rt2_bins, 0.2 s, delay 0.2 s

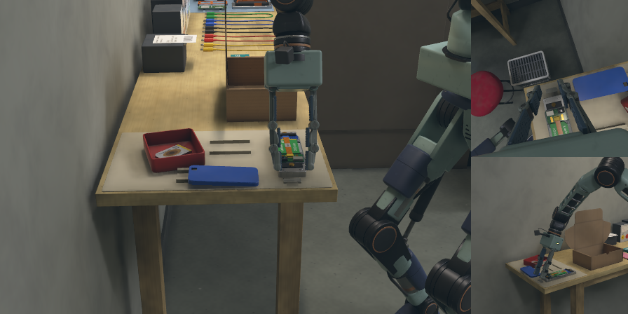R 597 98 47, 22 37 -90, 87 -50 0, 42. Camera 1170 873 524, -45 -77 -44, -86 51 -1

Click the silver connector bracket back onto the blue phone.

0 129 128 120 128 128 126 177
